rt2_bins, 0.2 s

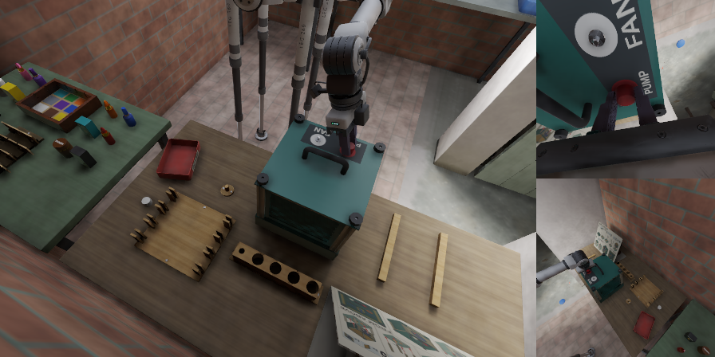R 588 461 255, 5 35 -93, -99 13 0, 27. Base. Camera 1061 455 748, -50 -22 -84, -44 90 3

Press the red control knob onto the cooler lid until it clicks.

0 128 128 124 128 128 128 221 128 128 128
